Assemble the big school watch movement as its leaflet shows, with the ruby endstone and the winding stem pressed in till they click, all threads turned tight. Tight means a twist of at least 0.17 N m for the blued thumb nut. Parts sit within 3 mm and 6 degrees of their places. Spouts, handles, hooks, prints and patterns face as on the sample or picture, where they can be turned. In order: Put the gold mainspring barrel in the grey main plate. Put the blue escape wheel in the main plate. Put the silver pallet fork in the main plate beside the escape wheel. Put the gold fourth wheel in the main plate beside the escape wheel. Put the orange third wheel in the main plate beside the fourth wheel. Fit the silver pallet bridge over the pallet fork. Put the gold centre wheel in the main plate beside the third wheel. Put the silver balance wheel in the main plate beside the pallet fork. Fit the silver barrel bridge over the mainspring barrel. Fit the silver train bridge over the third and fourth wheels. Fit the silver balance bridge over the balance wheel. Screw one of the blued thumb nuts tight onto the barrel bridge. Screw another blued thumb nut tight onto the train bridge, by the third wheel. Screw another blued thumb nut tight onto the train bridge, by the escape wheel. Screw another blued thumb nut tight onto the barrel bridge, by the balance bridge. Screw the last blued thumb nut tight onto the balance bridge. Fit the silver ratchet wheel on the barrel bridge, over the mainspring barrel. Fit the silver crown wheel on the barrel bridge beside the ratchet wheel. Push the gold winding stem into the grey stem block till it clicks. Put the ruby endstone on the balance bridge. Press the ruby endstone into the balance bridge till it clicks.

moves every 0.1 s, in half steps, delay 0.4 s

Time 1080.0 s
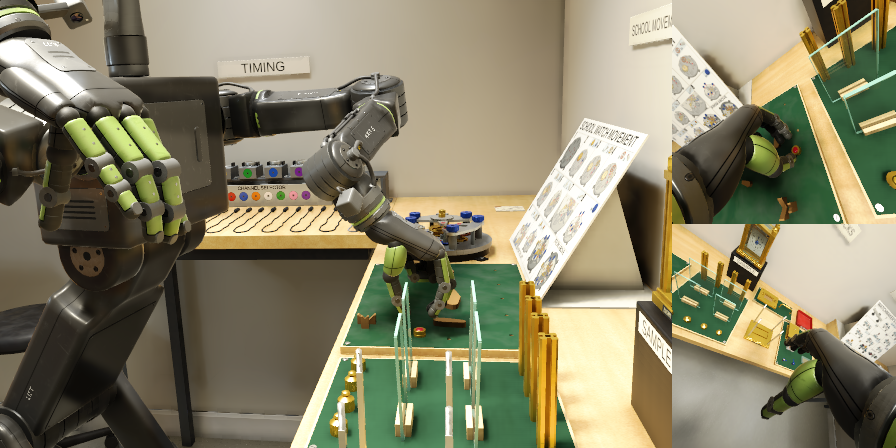C512 R454524366499600500594501465096t515488623i521606624m504606625r487607622l472604602e373524375 L522578451502600500400502501022t515472624i524435625m506434625r490460566l479461559e517511524

hold
hold
Lt500495500i500504500m500505500
hold
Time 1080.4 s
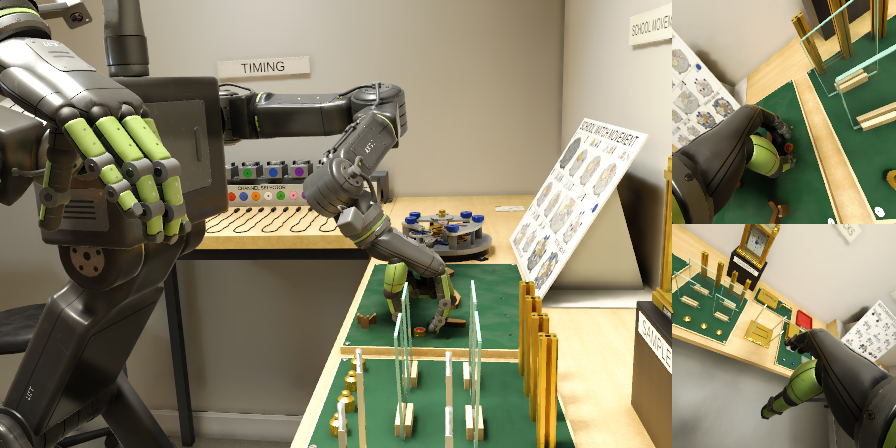C512 R454525366499600500594501465096t515488623i521606624m504606625r487607622l472604602e373524375 L522584451502600500400502501022t515472624i524435625m506434625r490460566l479461559e516514524

Li500504500m500505500
Lt500495500i500505500m500505500
Lt500495500m500505500
Lt500497500i500505500m500501500
Lt500497499i500501500m500502499
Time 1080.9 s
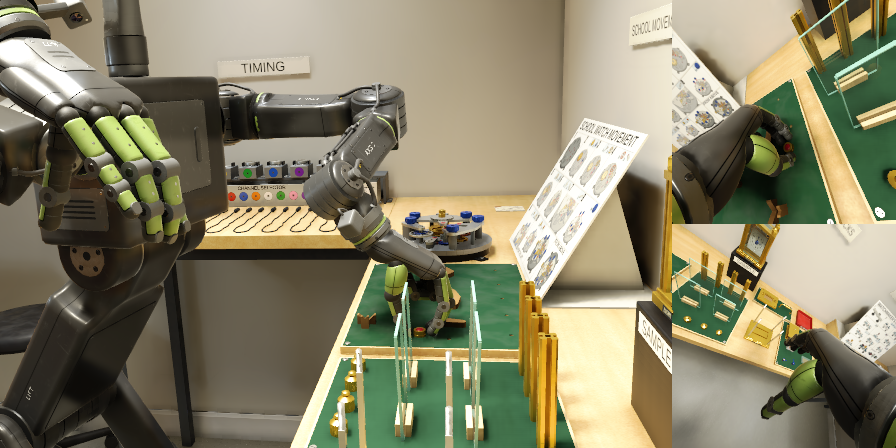C512 R454524366499600500594501465096t515488623i521606624m504606625r487607622l472604602e373524375 L522584451502600499400502501015t515468624i524438625m506439625r490460566l479461559e517514524

Lt500493498i499502499m500503498r500500499
Lt501489496i499503498m500505497r500500497l500500497
Lm500505498l501500497
Lt501490497i499504498r500500497
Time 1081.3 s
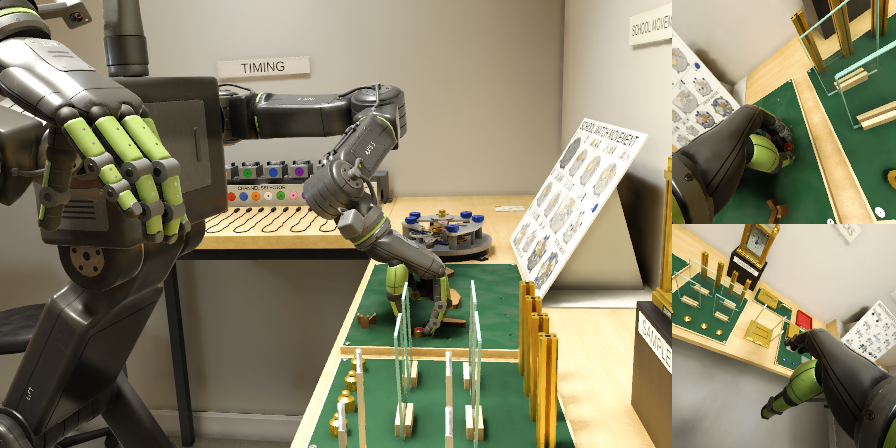C512 R454524366499600500594501465096t515488623i521606624m504606625r487607622l472604602e373524375 L522584451502600499400502501011t515468625i524442626m506441626r490460566l479461559e517514524

L499494502i499505499r500500497l501499498
L499488502t500491498l500500498
L499482502r500500497l500500498e498484496
L497480503r500500497l500500498
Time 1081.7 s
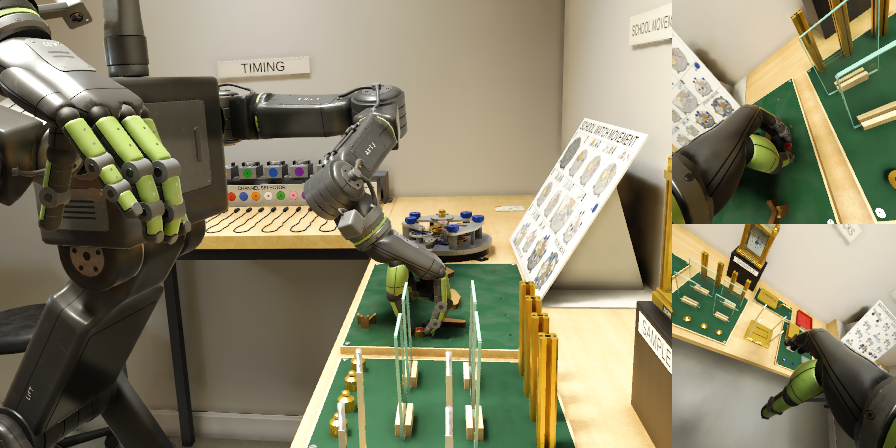C512 R454525366499600500594501465096t515488623i521606624m504606625r487607622l472604602e373524375 L522584451502600499400502501009t515466624i524441625m506442625r491460563l479461557e517515524

L497480503
L500482503m500505498r499499498l500499498
hold
hold
